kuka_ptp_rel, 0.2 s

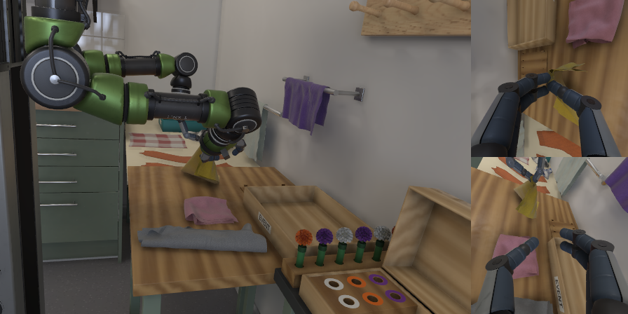R joints -7 -9 97 44 -101 -20, 417 1 190, 34 81 -48, 85 -6 52, 33, tips 0 -26 146, 12 24 147, -12 24 147. L joints 13 -20 116 12 -102 -22, 398 209 174, 58 -30 -76, -79 0 -61, 0, tips 0 5 141, 12 -7 144, -12 -7 145. Torso joints 794. Camera 199 -919 455, 25 93 -28, 97 -23 10

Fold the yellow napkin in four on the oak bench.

R: PTP_REL {A1 -0.46, A2 0.27, A3 -2.10, A4 5.83, A5 0.99, A6 3.76}
R: GRIP(33.2)
L: PTP_REL {A1 5.09, A2 0.64, A3 1.54, A4 2.59, A5 -1.18, A6 -6.80}
